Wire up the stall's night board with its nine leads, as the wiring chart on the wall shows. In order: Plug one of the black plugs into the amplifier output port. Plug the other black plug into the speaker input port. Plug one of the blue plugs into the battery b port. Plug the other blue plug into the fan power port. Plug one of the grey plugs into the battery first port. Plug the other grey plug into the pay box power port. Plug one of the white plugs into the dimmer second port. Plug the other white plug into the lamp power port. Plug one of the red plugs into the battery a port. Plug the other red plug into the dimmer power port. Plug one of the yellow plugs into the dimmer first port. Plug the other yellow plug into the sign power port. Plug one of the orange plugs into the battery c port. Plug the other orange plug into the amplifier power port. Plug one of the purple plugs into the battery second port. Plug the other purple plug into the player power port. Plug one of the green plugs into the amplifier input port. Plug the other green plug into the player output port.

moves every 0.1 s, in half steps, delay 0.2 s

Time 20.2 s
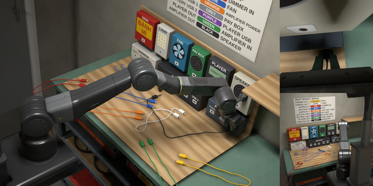C539 R629830599532591526564500423015e522746577

hold
hold
hold
hold
R496496499500500500513
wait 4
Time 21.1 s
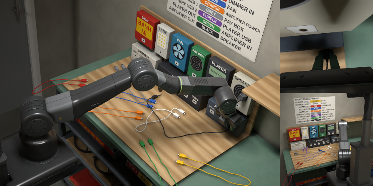C539 R629830599532591526564499423015e522746577

hold
R498500500
R489490496502500500500
R475476489
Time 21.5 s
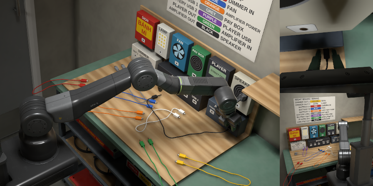C539 R629829599532591526564500423028e522745577

R450464487502500498500
R418460492500498498500
R395466509500498500500
R388482530500498500500
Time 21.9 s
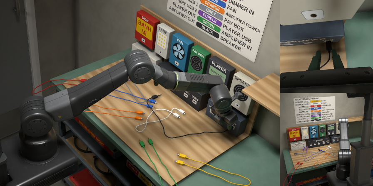C539 R621824597533591527564500423028e518736575

R395496551500496500500
R402502567500496502500
R409504580500496502500
R417504587500496500500
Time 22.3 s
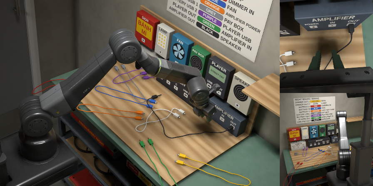C539 R598821605532590528566500425028e504716577

R420504590500496500500
R422504591500496500500
R422502590500496500500
R420502588
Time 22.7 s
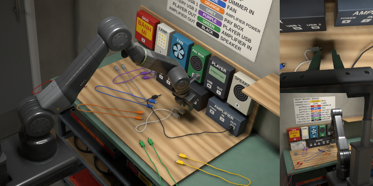C539 R580823624531590529568500427028e494709587

R417500587502496500500
R417500585
R421500575500496500500
R428500563500496500500
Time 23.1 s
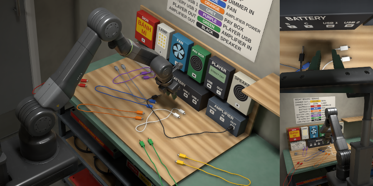C539 R562823644531590530570500428028e484706597

R445500545
R463500529
R481498515
R491498504
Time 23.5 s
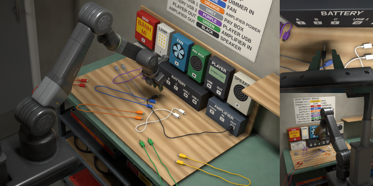C539 R548824657531590530571499430028e476705604

hold
hold
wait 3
R502500498
hold
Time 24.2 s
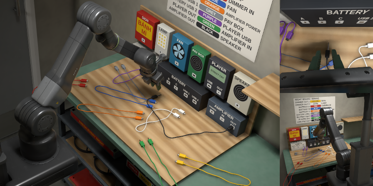C539 R547824658531590531571500430028e474704605

hold
R500500498
R499508496500506500500
R497520497500514500500
R495534497500518500500
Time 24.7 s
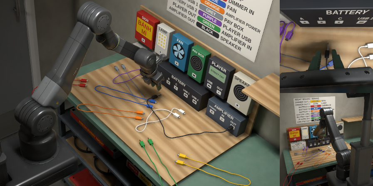C539 R547824658531590531571500430028e475705605

R495544497500518500500
R495546497502514500500
R495542497502508500500
R500528498500504500500
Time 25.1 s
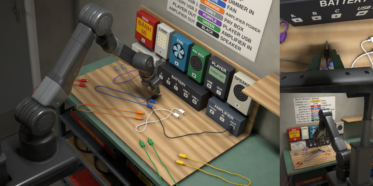C539 R547831658534590527562500422028e476708609

R500518498
hold
hold
R500498498
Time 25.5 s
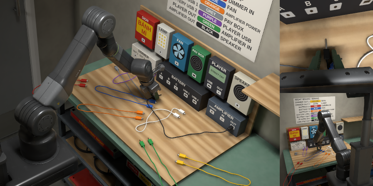C539 R546838658535590525559500419028e478713612

hold
R500498498500500500472
hold
hold
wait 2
